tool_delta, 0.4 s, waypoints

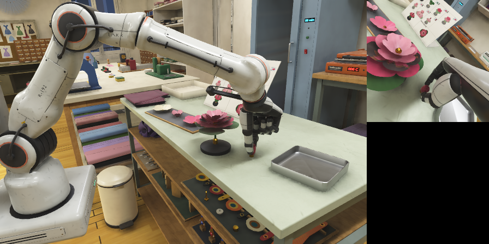R 208 357 723, -1 100 1, 54 0 84, 13, tips 21 41 177, 22 87 178, 10 64 89, -14 61 80, -31 60 72. Base. Camera 398, -2 34 94, 100 6 0

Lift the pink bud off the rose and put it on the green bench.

R500500500500500500511t500491500i499512500m500500503r500497504l500500503 B500500500
